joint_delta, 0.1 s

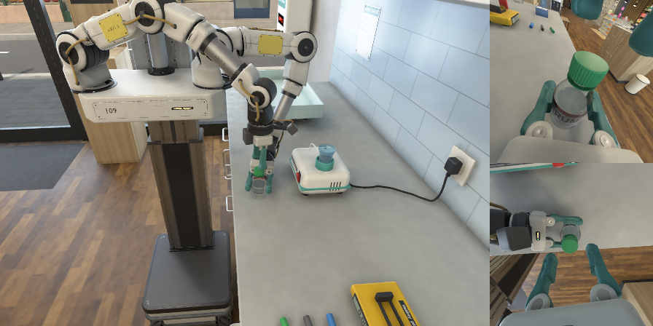R joints -67 61 -1 68 1 52 146, 265 300 1038, 0 0 -100, 98 19 0, 44. L joints 102 87 11 121 -103 -55 156, 269 299 941, 93 -25 -26, -26 -97 1, 46. Torso joints 849. Camera 950 210 1496, -82 6 -56, 8 100 -1

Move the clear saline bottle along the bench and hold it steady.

R500513500498501485499500 L499500501500501500500491
